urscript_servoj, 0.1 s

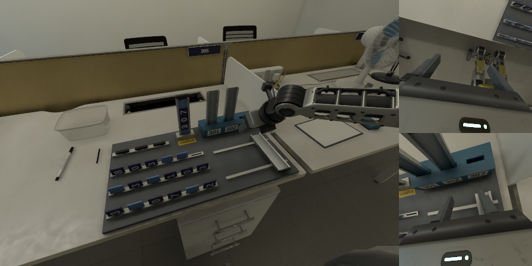R joints 86 74 -101 114 56 -54 53, 490 -336 86, 56 0 -83, 0 -100 0, 57. L joints 143 79 -107 125 120 -113 50, 279 320 303, 0 0 -100, 0 -100 0, 110. Torso joints 321. Base. Head -18 42. Camera 119 -26 461, 71 -23 -67, -31 -95 0
servoj([1.5040, 1.2980, -1.7552, 1.9954, 0.9797, -0.9404, 0.9177]) # right
rq_move(122) # right
servoj([2.4945, 1.3813, -1.8593, 2.1805, 2.0875, -1.9706, 0.8807]) # left
rq_move(0) # left
set_torso([0.321])
set_base([0.000, 0.000, 0.0000])
set_head([-0.3131, 0.7340])

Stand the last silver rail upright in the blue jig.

servoj([1.5787, 1.2762, -1.7965, 1.9291, 1.2026, -1.0503, 0.7708]) # right
set_base([0.000, 0.000, 0.0004])
